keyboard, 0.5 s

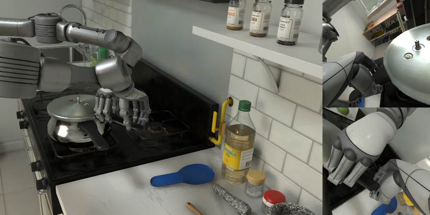R -73 484 990, 4 100 -2, 50 -1 86, 29, tips 14 25 134, 24 71 135, 6 71 135, -11 67 131. L -159 481 1038, 4 100 -3, 50 0 86, 39, tips 14 -21 134, 25 -77 135, 7 -76 135, -11 -75 132. Base. Camera 1561, 2 39 92, 100 -4 0

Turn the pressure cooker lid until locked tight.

R> a1 r3 x12 thumb 6 -44 18 index 2 26 11 middle 0 13 4 ring 0 3 1 L> a2 f2 w1 x12 thumb -2 47 17 index 3 -27 8 middle 1 -16 6 ring 0 -8 1
